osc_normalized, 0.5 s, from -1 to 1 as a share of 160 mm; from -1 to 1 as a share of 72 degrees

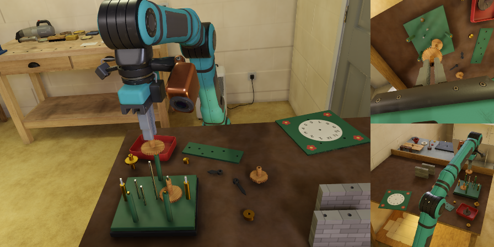R 841 -43 1129, 0 1 -100, -100 2 0, 11. Base. Camera 1335 164 1453, -83 -21 -51, -19 98 -10

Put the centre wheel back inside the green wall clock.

[0.003, -0.020, -0.099, -0.001, -0.001, -0.007, 0.99, 0.000, 0.000, 0.000]
